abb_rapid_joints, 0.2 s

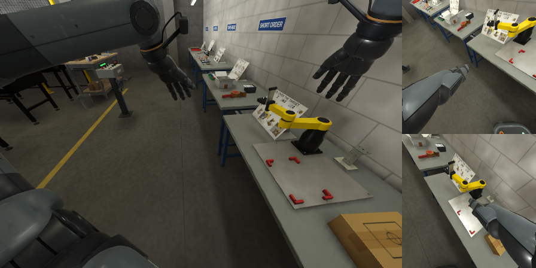R joints 102 54 -56 69 -91 105 -107, 570 -78 549, -21 37 -91, 82 -44 -37, 27, tips 58 103 74, 33 140 100, 6 152 102, -22 144 97. L joints -1 119 34 117 123 -84 67, 442 268 501, -25 -34 -91, -87 -32 36, 28, tips 58 -103 74, 33 -143 97, 6 -153 101, -22 -144 97. Torso joints 653. Base. Head 26 38. Camera 121 38 682, 71 35 -61, 44 -90 0
T_ROB_R: MoveAbsJ [102.0,53.8,-56.5,68.9,-90.7,105.5,-107.3], vmax, fine, tool0;
T_ROB_R: g_MoveTo 26.7;
T_ROB_R: Set_thumb [58.0,102.9,74.0];
T_ROB_R: Set_index [32.9,139.8,100.3];
T_ROB_R: Set_middle [5.6,152.4,101.6];
T_ROB_R: Set_ring [-21.8,143.7,96.9];
T_ROB_L: MoveAbsJ [-0.8,119.3,34.2,117.2,123.2,-84.2,67.4], vmax, fine, tool0;
T_ROB_L: g_MoveTo 28.3;
T_ROB_L: Set_thumb [58.2,-103.0,73.7];
T_ROB_L: Set_index [33.3,-142.5,96.5];
T_ROB_L: Set_middle [5.6,-153.1,101.3];
T_ROB_L: Set_ring [-21.9,-144.0,96.8];
Set_torso [653.0];
Set_base [0.0,0.0,0.0];
Set_head [26.3,37.8];

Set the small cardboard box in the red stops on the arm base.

T_ROB_R: MoveAbsJ [102.1,53.4,-56.7,68.0,-90.9,105.5,-107.8], vmax, fine, tool0;
T_ROB_R: g_MoveTo 26.8;
T_ROB_R: Set_thumb [58.4,103.4,74.2];
T_ROB_R: Set_index [33.8,142.4,96.8];
T_ROB_R: Set_middle [5.6,152.2,101.7];
T_ROB_R: Set_ring [-21.5,143.4,97.3];
T_ROB_L: MoveAbsJ [-1.5,120.3,34.1,116.6,123.6,-83.5,66.9], vmax, fine, tool0;
T_ROB_L: g_MoveTo 28.8;
T_ROB_L: Set_index [33.1,-142.7,96.3];
T_ROB_L: Set_middle [5.6,-152.6,101.8];
T_ROB_L: Set_ring [-21.5,-143.6,97.7];
Set_base [32.8,0.0,-0.1];
